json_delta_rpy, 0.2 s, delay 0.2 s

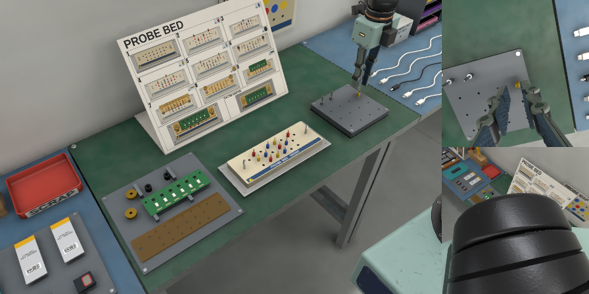R 513 -314 77, -1 0 -100, 6 -100 0, 20. Base. Camera -8 411 690, 61 -32 -72, -51 -86 -5

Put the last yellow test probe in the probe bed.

{"arm": {"position": {"x": 0.1, "y": -0.3, "z": -0.5}}}
